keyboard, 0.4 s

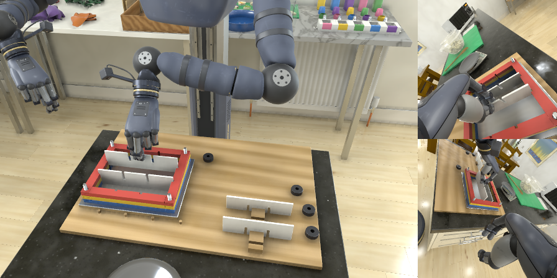R -443 490 775, 0 100 0, 68 -1 -73, 28, tips 14 25 124, 24 68 126, 7 68 125, -10 40 66, -22 39 59. L -178 542 628, -2 100 -7, 9 7 99, 0, tips 15 -39 124, 25 -52 126, 6 -54 125, -10 -41 57, -21 -39 54. Base. Camera 635, -1 62 78, 100 2 0

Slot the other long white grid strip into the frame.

L> f6
